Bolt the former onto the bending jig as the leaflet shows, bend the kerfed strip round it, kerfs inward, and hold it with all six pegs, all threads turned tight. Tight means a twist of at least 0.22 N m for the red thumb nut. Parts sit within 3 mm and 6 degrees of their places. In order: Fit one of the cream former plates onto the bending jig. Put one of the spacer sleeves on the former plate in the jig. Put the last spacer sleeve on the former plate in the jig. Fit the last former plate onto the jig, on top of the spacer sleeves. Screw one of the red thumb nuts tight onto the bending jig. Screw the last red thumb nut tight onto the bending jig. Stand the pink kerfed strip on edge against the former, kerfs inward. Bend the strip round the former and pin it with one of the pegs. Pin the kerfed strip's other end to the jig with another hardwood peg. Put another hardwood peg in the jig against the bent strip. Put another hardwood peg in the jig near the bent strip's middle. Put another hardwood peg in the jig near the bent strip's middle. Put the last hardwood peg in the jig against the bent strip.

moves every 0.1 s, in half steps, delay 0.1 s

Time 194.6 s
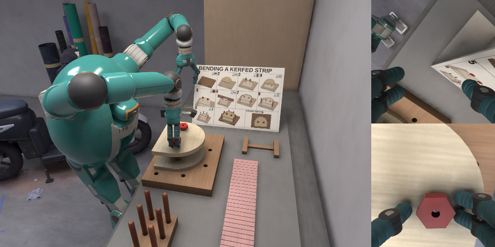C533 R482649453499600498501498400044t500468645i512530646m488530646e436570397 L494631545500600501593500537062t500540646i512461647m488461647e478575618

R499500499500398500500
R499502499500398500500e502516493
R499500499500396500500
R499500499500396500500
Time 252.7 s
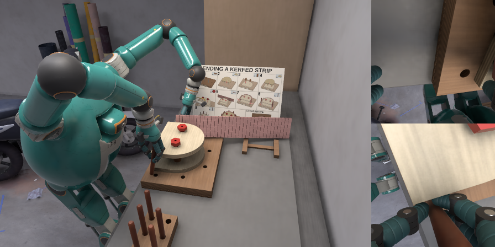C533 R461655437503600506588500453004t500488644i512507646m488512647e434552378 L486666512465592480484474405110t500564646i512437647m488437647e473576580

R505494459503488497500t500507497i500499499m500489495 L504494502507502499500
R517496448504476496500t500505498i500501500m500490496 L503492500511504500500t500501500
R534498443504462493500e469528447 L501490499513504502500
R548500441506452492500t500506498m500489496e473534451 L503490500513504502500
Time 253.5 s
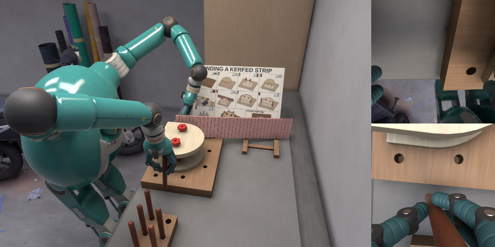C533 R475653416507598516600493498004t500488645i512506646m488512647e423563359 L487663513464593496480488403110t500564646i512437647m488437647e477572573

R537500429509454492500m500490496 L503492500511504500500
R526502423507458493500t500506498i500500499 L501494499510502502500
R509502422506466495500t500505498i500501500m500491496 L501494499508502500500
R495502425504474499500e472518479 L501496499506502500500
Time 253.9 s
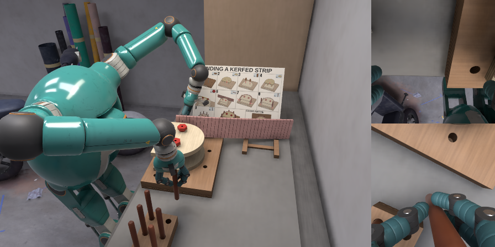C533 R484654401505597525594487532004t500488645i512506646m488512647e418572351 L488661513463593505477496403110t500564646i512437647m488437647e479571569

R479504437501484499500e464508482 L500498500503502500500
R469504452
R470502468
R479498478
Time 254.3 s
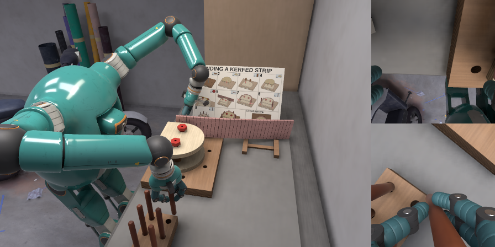C533 R480655387503596527589485543005t500488645i512507646m488513647e410575347 L488661513463593508475499403110t500564646i512437647m488437647e479570567

R489502488 L500500503
hold
L501500504
hold
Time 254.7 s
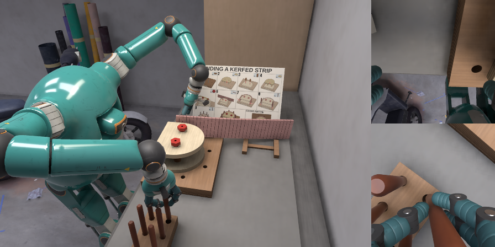C533 R477655384503596527589485543005t500488645i512507646m488513647e406575345 L488660513464593508475499403110t500564646i512437647m488437647e479570567

L500500503
hold
hold
hold
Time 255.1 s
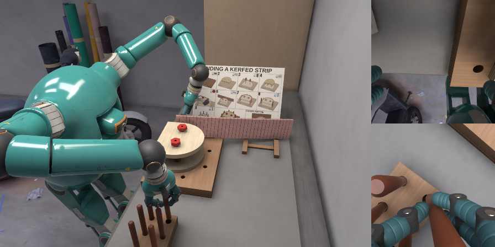C533 R477655384503596527589485543005t500488645i512507646m488513647e407575345 L488660514464593508475499403110t500564646i512437647m488437647e479570568

hold
hold
L499500499
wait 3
L506498497497504500500
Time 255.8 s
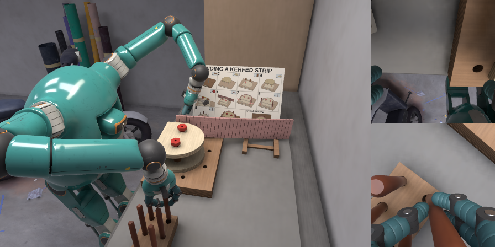C533 R477655384503596527589485543005t500488645i512507646m488513647e407575345 L488660513464593508475499403110t500564646i512437647m488437647e479570568

L511496497492510497500
L514494495489514494500
L517494492486516491500
L521492491482518487500
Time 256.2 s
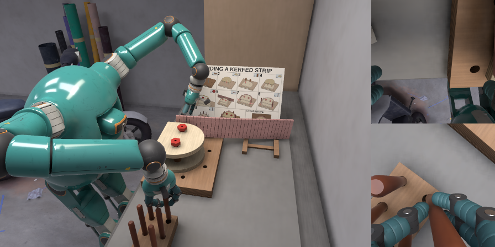C533 R477655384503596527589485543005t500488645i512507646m488513647e407575345 L490659512467594505468493406110t500564646i512437647m488437647e478570569

L523492492481520485500
L524492494479520484500e485500522
L524494494481520482500e484498524
L523496492481518482500
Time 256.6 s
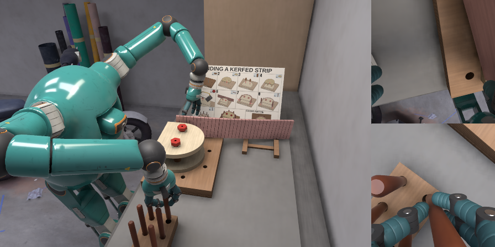C533 R477654384503596527589485543005t500488645i512507646m488513647e407575345 L496658510478597494453484413110t500564646i512437647m488437647e476571573

L521498491483518485500
L523498492486518488500
L523498492489520491500
L521500491489524494500
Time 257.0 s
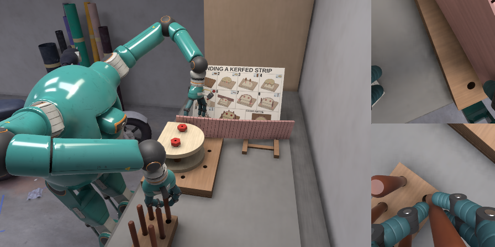C533 R477655384503596527589485543005t500488645i512507646m488513647e407575345 L501657508486598485439480423110t500564646i512437647m488437647e474572577

L521502491490528495500
L522502488490530495500
L522500485490532495500
L523500484492536494500
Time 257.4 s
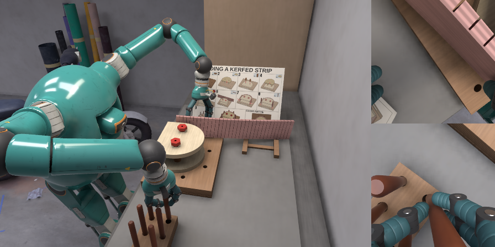C533 R477655384503596527589485543005t500488645i512507646m488513647e407575345 L506657506486597480423477440110t500564646i512437647m488437647e475574577

L522500482492538494500e515504481
L522500482492536494500
L522500482492534494500
L522500482493532496500
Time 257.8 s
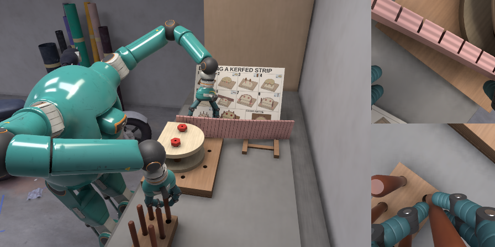C533 R477655384503596527589485543005t500488645i512507646m488513647e407575345 L510657502484596478409478465110t500564646i512437647m488437647e478576573

L520500484493530496500
L519500485494526497500
L517500489496520501500
L519500493497514503500
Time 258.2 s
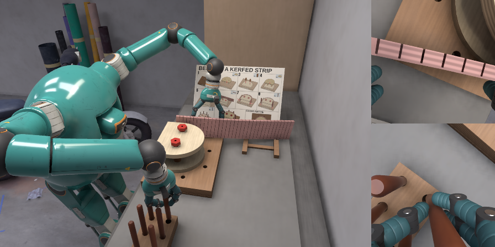C533 R477655384503596527589485543005t500488645i512507646m488513647e407575345 L515657498482596477403478487110t500564646i512437647m488437647e482578569

L518498499497510506500
L518488502497508517500
L520480506496506525500
L518476505498506527500
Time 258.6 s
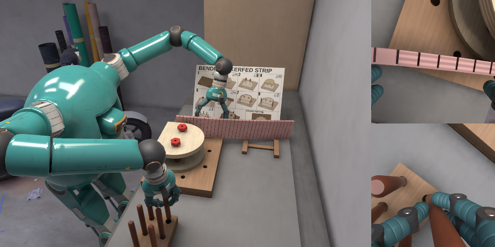C533 R477655384503596527589485543005t500488645i512507646m488513647e407575345 L519655498471593477405469495110t500564646i512437647m488437647e485581565

L515476505498506524500
L514484500498500518500
L513494496501490510500
L512498492504480507500e505500487
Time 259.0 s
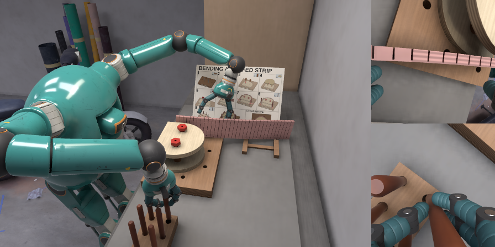C533 R477655384503596527589485543005t500488645i512507646m488513647e407575345 L522651499456586475411454497110t500564646i512437647m488437647e489585558

L510496488505472509500e502494490
L510496482505466509500e500496494
L510498482507462507500e501500499
L512496483507466507500e499498499
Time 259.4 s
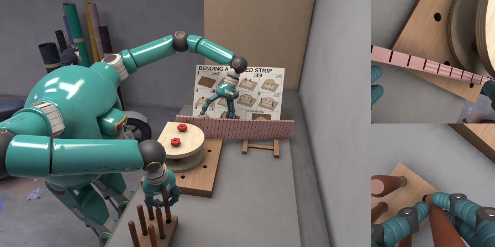C533 R477654384503596527589485543005t500488645i512507646m488513647e407575345 L524650495457585469417449475110t500564646i512437647m488437647e490585556

L509502486505470506500e501500499
L509502486508476500500e498502504
R500498500 L509504489511480495500
L507512487516482488500
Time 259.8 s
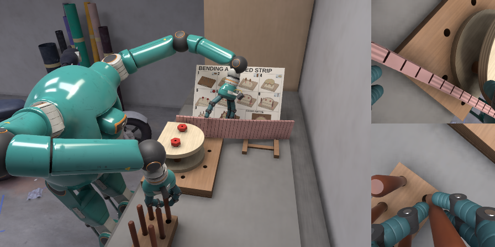C533 R477655384503596527589485543005t500488645i512507646m488513647e407575345 L526651492462586466426450456110t500564646i512437647m488437647e490585556

L506514486519484482500
L503516486522488479500
L503518489522490479500
L503514492517492484500
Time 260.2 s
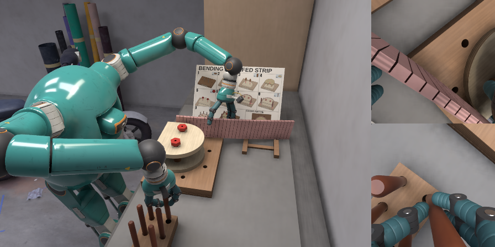C533 R477654384503596527589485543005t500488645i512507646m488513647e407575345 L528654490478595476426468441110t500564646i512437647m488437647e489581555

L502510496512496489500
L501506499507498493500
L500502500503500497500
hold
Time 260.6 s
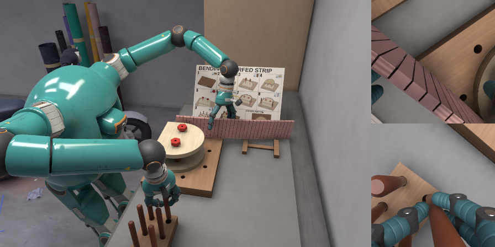C533 R477654384503596527589485543005t500488645i512507646m488513647e407575345 L529656489485598484426478436110t500564646i512437647m488437647e489578552

hold
L504502504501492499500t500496500i500503500m500503500
R500502497499500501500 L510502507503482497500t500495500i500504500m500504500
R500502497497500503500 L514502509506474497500i500504500
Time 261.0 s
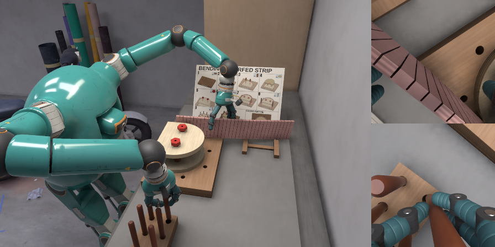C533 R477654384503596527589485543005t500488645i512507646m488513647e407575345 L529657489487598484428479433107t500562646i512439647m488438647e489578552

R500502497 L517504506506470497500t500498500i500504500m500504500
R500504497499500501500 L518504505507468496500t500498500i500504500m500504500e497486489
R500504497497500503500 L518506505509466497500i500504500m500504500
R500506497 L518504502509468497500t500498500i500505500m500504500
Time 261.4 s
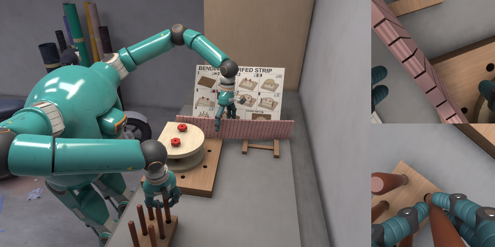C533 R477655383501597525589487544005t500488645i512507646m488513647e408575346 L533657491493599486445485418098t500558646i512443647m488443647e488576551

R499508499 L520506501507468499500t500497500i500505500m500504500
R500508500 L521504499507468499500i500505500m500504500
R500508500 L520506498510468499500t500497500i500505500m500504500
R500508500 L521506499510468499500t500497500i500505500m500504500
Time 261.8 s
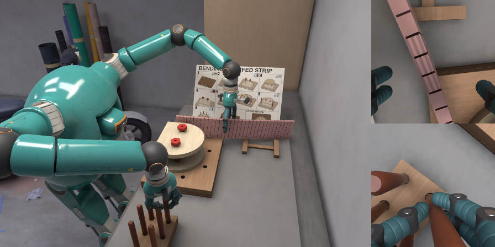C533 R477657383501597524589488544005t500488645i512507646m488513647e408575346 L538658491496600491467490406090t500556646i512449647m488448647e489576547

R500508500 L521506499507468499500t500496500i500505500m500504500
R500510500 L521506499507468499500t500496500i500505500m500504500
R500512500 L518506499509470497500t500496500i500505500m500504500e502498470
R500514500 L516504499507474499500t500496500i500505500m500504500e504500472
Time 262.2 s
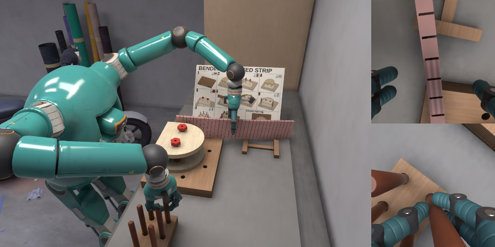C533 R477659383501597524589488544005t500488645i512507646m488513647e409576346 L542660491498600497492497400081t500551646i512455647m488452647e490576541

R500516500 L513502499504482499500t500496500i500505500m500505500e503502480
R500516500 L506504500503490500500t500496500i500505500m500505500
R501512501 Lt500496500i500505500m500505500
Lt500497500i500505500m500505500
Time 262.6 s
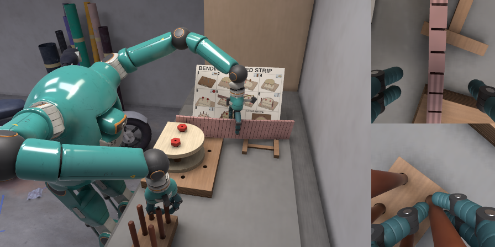C533 R477662383501597524589488544005t500488645i512507646m488513647e410577346 L544660491499600500503500400071t500547646i512461647m488458647e491577537

L500500500500502500500t500497500i500505500m500505500
Lt500496500i500505500m500505500
Lt500495500i500505500m500505500
Lt500495500i500505500m500505500
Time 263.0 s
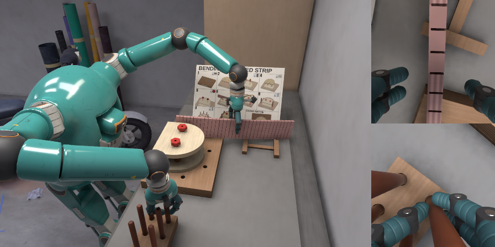C533 R477663383501597524589488544005t500488645i512507646m488513647e410577346 L544660491499600500503500400061t500542646i512466647m488463647e491577537

Lt500495500i500505500m500505500
Lt500495500i500505500m500505500
Lt500495500i500505500m500505500
Lt500495500i500505500m500506500
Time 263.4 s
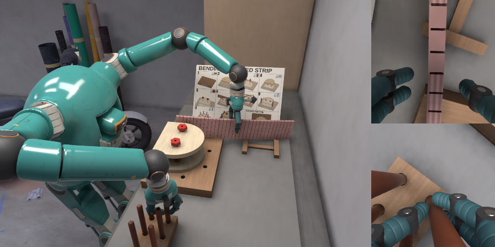C533 R477663383501597524589488544005t500488645i512507646m488513647e410577346 L544660491499600500503500400049t500536646i512472647m488469647e491577537

Lt500494500i500505500m500506500
Lt500494500i500505500m500506500
Lt500494500i500505500m500506500
Lt500494500i500505500m500506500
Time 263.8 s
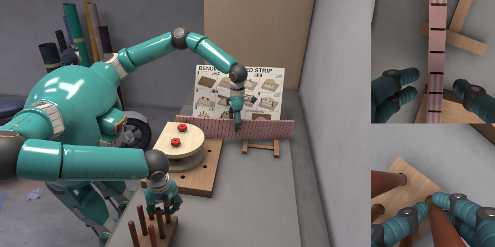C533 R477663383501597524589488544005t500488645i512507646m488513647e410577346 L544660491499600500503500400036t500530646i512478647m488476647e491577537

Lt500494500i500505500m500506500
Lt500494500i500505500m500506500
Lt500494500i500505500m500506500
Lt500494500i500505500m500506500
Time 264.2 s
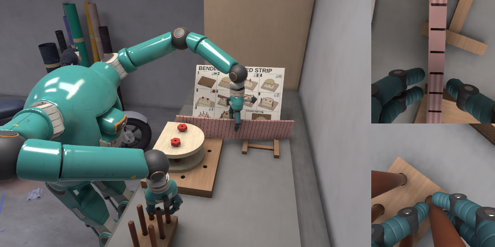C533 R477663383501597524589488544005t500488645i512507646m488513647e410577346 L544660491499600500503500400022t500522646i512484647m488483647e491577537

Lt500494500i500505500m500506500
Lt500494500i500505500m500506500
Lt500494500i500506500m500506500
Lt500499500i500503500m500501500
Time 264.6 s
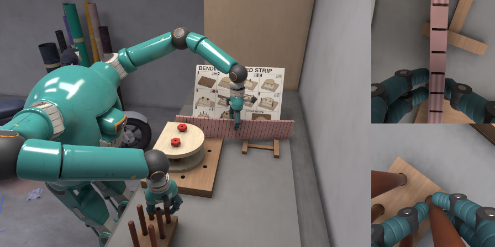C533 R477663383501597524589488544005t500488645i512507646m488513647e410577346 L544660491499600500503500400010t500516646i512489647m488489647e491577537

Lt500491496i500506497m500507497
Lt500482491i500512493m500513493
Lt500476487i500517491m500518491
Rt500504498m500493497 Lt500478488
Rt500501499m500497499 L499492499500500497500t500478489
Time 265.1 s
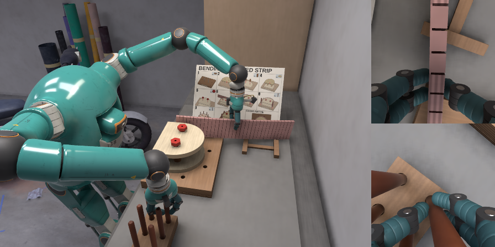C533 R477663383501597524589488544005t500488645i512507646m488513647e410577346 L544660491499600500503500400006t500514645i512490646m488490647e491577537

Rt500499500i500501500m500501500 L499484501500502494500
Rt500498500i500503500m500502500 L500476503500502494500
R499500499500502500500t500497500i500504500m500503500 L498476504500504494500
Rt500496500i500505500m500504500 L498476504499506493500
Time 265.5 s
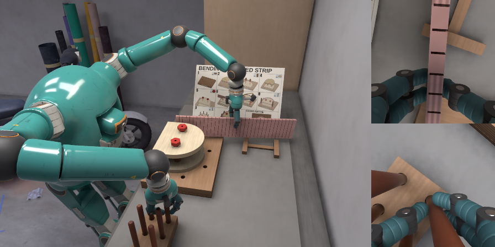C533 R477663383501597524589488544008t500486645i512508646m488514647e410577346 L544658491502600500502500400006t500513645i512490646m488490647e490574538

R500502500499498499500t500494500i500510500m500505500 L499476501500506492500
R500500500497496500500t500496500m500503499 L497480497500510494500
R500500500494496500500 L496486490502514496500
R501500501492494500500 L498490486500518494500
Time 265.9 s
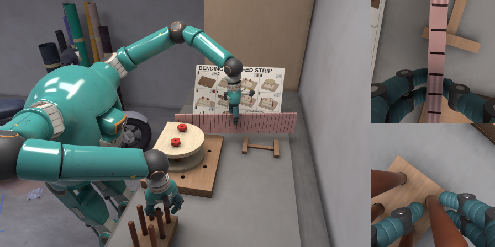C533 R477663383501597523589488545020t500481645i512516646m488519647e410577346 L544653492507600500496500400006t500513645i512490646m488490647e488571541

R501500501489492500500 L496494479499522496500
R500500500487492498500 L495496477499524499500
R499500501486490500500 L494496476499526499500
R500500500486490500500 L491498476500528497500e500496489
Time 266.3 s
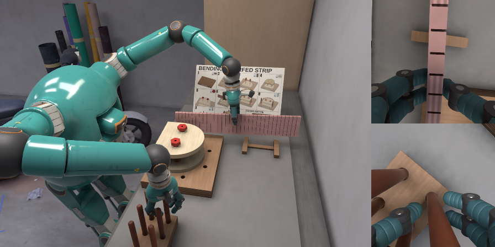C533 R477663383501599516586491550022t500480645i512519646m488519646e412576347 L543652487510599498480500402006t500513645i512490646m488490647e488570540

R500500500486490500500 L488498473500530500500
R500500500486490500500 L488498470500532500500
R500502500487492498500 L489502471500532500500
R500500500490494498500 L488500473500532500500
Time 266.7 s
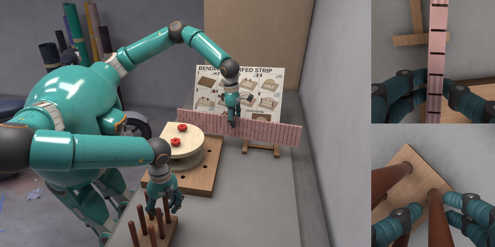C533 R477663383500600505582497557022t500480645i512519646m488519646e415574349 L541652481510599496458500409006t500513645i512490646m488490647e488571538

R500500500493496501500 L488500473500532500500
L488500473500530500500
R500500500 L487500474500530500500
L487500474500532500500
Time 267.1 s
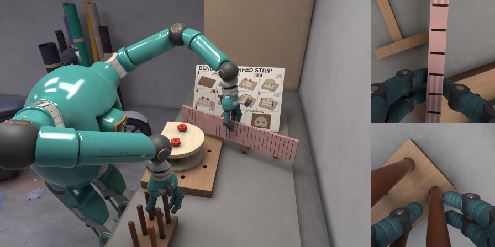C533 R477663383500600500580500560022t500480645i512519646m488519646e416574349 L539653475508599494438500422006t500513645i512490646m488490647e489572536

L487500474500532500500e500502489
L487500474499530501500e500502489
L487500474499530501500e502504487
L485502476500532500500
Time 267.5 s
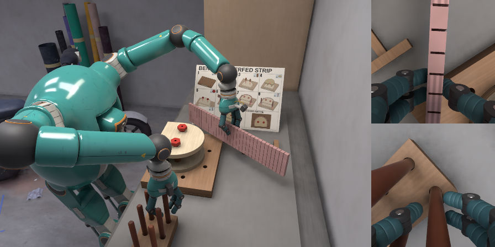C533 R477663383500600500580500560022t500480645i512519646m488519646e416573349 L536653470506599492421500439006t500513645i512490646m488490647e490573533

L484500477499532499500
L484502480500530500500
L485502478500530500500
L484502477500532500500
